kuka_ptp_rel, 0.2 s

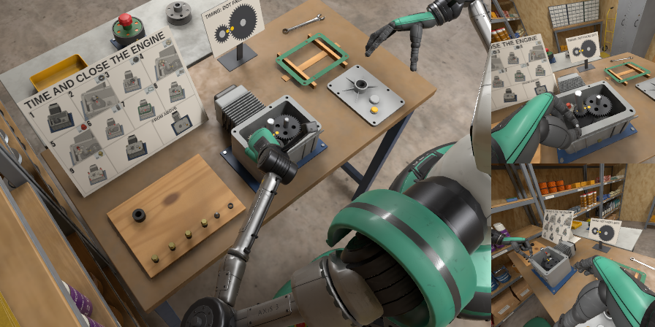R joints 0 38 23 103 93 -95 -4, 370 -306 1128, -30 64 -71, 91 42 0, 96, tips 15 -12 123, 21 106 124, 4 106 125, -13 107 122, -28 104 102. L joints 27 53 -56 128 25 -56 79, 389 54 1031, 0 -47 -88, -100 0 0, 0, tips 16 -37 124, 16 -56 126, 7 -44 67, -10 -41 60, -21 -40 55. Torso joints 437. Base. Camera 5 471 1926, 39 -32 -87, -63 -78 0

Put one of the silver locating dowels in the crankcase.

R: PTP_REL {A1 -0.05, A2 -0.02, A3 0.04, A4 0.09, A5 0.00, A6 0.00, A7 0.04}
L: PTP_REL {A1 -0.87, A2 0.20, A3 0.14, A4 0.06, A5 -1.09, A6 0.71, A7 0.92}
